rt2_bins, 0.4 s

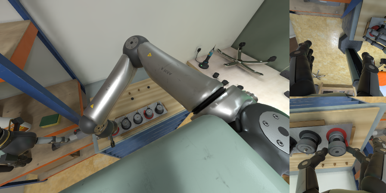R 385 75 939, 35 4 -94, -2 100 3, 46, tips 0 -35 145, 23 90 139, 0 29 146, -23 90 139. L 348 314 1105, 0 0 -100, 0 -100 0, 126, tips 0 76 145, 23 -74 147, 0 -74 147, -23 -74 147. Base. Camera 120 -29 1551, 52 -26 -81, -43 -90 0

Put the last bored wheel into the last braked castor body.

0 128 129 125 128 128 128 192 128 126 129 128 128 128 128 130 129 128 128 128 128 128 128 128 128 128 0 128 128 128 128 128 128 128 128 128 128 128 128 128 128 128
